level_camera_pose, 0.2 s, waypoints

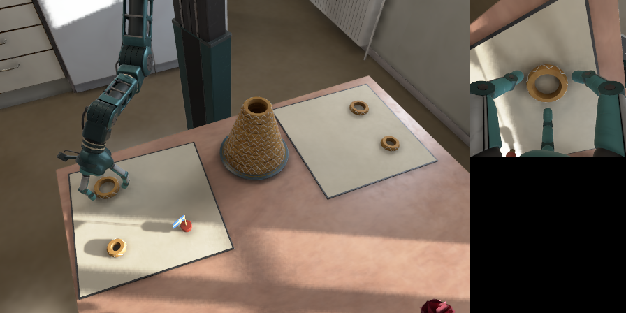R -385 919 641, 0 100 0, 56 0 83, 90, tips 0 -54 152, 46 27 152, -46 27 152. Base. Camera 948, 0 78 63, 100 0 0
R404730410500600500556500583090t500500500i500500500m500500500 B500500500

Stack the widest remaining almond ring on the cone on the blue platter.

R404732410500600500556500583091i500501500m500501500
